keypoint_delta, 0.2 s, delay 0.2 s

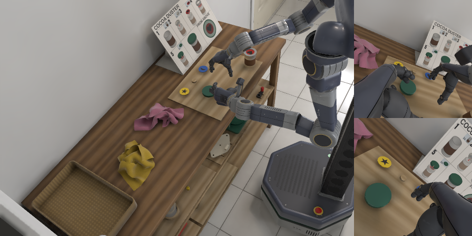R 45 1161 1196, 1 100 0, -85 1 53, 86, tips 14 -4 124, 24 97 126, 7 97 125, -9 41 66, -22 39 59. L 57 1116 1051, 26 47 84, 96 -2 -28, 85, tips 15 4 124, 24 -97 125, 6 -97 125, -10 -40 66, -22 -39 59. Base. Camera 2053, -12 77 62, 99 15 0

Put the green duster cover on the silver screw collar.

R440522457504500499493499499t499500500i501500500m500501500r500500500l500500500 L482468415460518522443517474t500500500i500500500m500500500r500500499l500500500 B500500500
